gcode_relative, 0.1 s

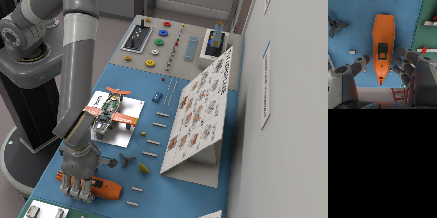R 574 -165 32, 0 0 -100, 44 -90 0, 68, tips 0 -47 176, 30 44 178, 0 44 178, -30 44 178. Base. Camera 1006 -385 887, -40 53 -75, 75 66 7

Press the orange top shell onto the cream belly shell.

G91 G1 X0.4 Y-0.3 Z-2.2 A0.0 B0.0 C0.0 S68.0
